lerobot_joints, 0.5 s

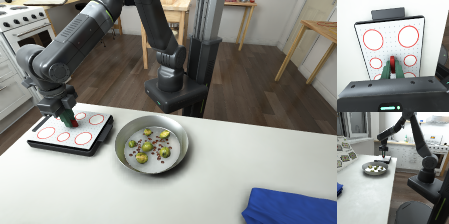R joints -23 41 76 0 63 65, 585 151 858, 0 0 -100, -67 -74 0, 12. Torso joints 357. Camera 531 680 1280, -42 -62 -66, -84 54 3
{"j1.pos": -22.9, "j2.pos": 41.2, "j3.pos": 76.4, "j4.pos": 0.1, "j5.pos": 62.6, "j6.pos": 65.1, "grip.pos": 11, "t1.pos": 356.7}

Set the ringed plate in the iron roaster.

{"j1.pos": -22.8, "j2.pos": 43.2, "j3.pos": 77.3, "j4.pos": 0.1, "j5.pos": 59.7, "j6.pos": 65.0, "grip.pos": 0, "t1.pos": 356.8}
